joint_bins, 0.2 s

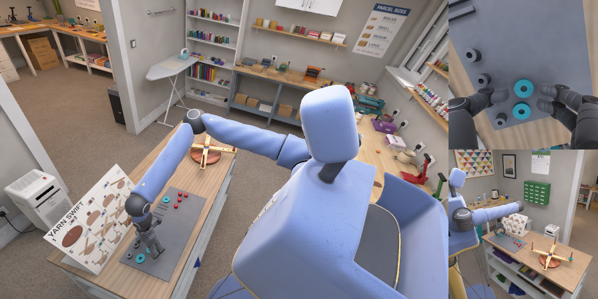R joints 89 -8 -113 97 -68 -4 15, 541 266 40, 0 0 -100, -100 0 0, 47, tips 0 -36 158, 15 34 160, -15 34 160. Torso joints 846. Base. Camera 89 475 1093, 40 -65 -65, -78 -61 13

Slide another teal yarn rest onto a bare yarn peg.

124 127 125 125 130 125 125 79 128 128 128 128 128 128 128 128 128 128 128 128 128
